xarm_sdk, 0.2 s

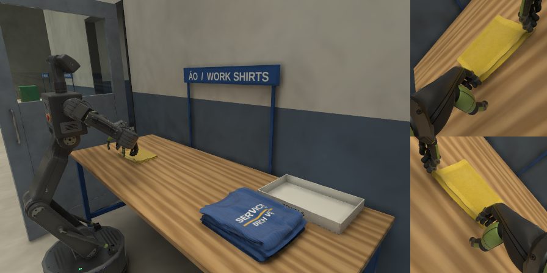R 333 -101 76, -23 0 -97, 92 32 -22, 44, tips 15 17 125, 21 76 126, 4 76 125, -12 77 122, -28 79 109. L 315 122 72, -24 0 -97, -96 14 24, 44, tips 15 -17 125, 21 -76 125, 4 -77 125, -13 -77 122, -27 -78 110. Base. Camera -260 -1667 619, 61 75 -26, 77 -64 -3
right.set_servo_cartesian([333.5, -101.0, 76.0, -167.3, -4.6, 108.2])
right.set_gripper_position(389)
right.move_thumb(14.9, 17.3, 124.6)
right.move_index(20.7, 76.5, 125.8)
right.move_middle(4.1, 76.2, 125.4)
right.move_ring(-12.2, 76.8, 121.7)
right.move_little(-28.1, 79.2, 109.1)
left.set_servo_cartesian([315.0, 122.3, 72.3, 166.4, -2.1, -98.0])
left.set_gripper_position(392)
left.move_thumb(15.0, -17.2, 124.6)
left.move_index(21.0, -76.4, 125.2)
left.move_middle(4.1, -76.5, 125.2)
left.move_ring(-12.8, -77.1, 121.6)
left.move_little(-27.3, -78.4, 109.5)
base.move(0.0, 0.0, 0.0)

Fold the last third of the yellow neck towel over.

right.set_servo_cartesian([337.7, -99.5, 80.6, -168.0, -4.1, 108.8])
right.set_gripper_position(421)
right.move_thumb(14.9, 15.3, 124.6)
right.move_index(20.7, 78.5, 125.8)
right.move_middle(4.1, 78.2, 125.5)
right.move_ring(-12.2, 78.8, 121.7)
right.move_little(-27.1, 81.2, 109.1)
left.set_servo_cartesian([319.6, 121.4, 76.9, 167.2, -2.2, -98.5])
left.set_gripper_position(424)
left.move_thumb(15.0, -15.2, 124.6)
left.move_index(21.0, -78.4, 125.2)
left.move_middle(4.1, -78.5, 125.2)
left.move_ring(-12.8, -79.1, 121.6)
left.move_little(-27.3, -81.4, 109.5)
base.move(-0.1, -0.1, 0.0)
